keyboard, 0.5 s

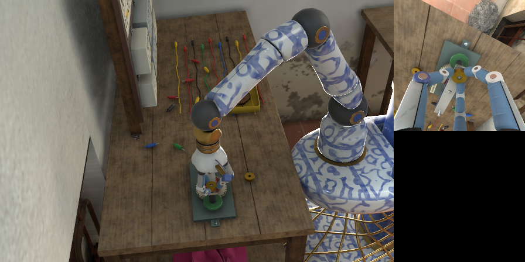R -37 927 802, -1 100 1, -100 -1 5, 25, tips 0 -21 145, 18 9 146, -16 12 146. Base. Camera 1037, -6 67 74, 100 8 0

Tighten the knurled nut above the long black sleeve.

> r2 z9 thumb 0 -6 1 index 8 3 2 middle -7 5 2
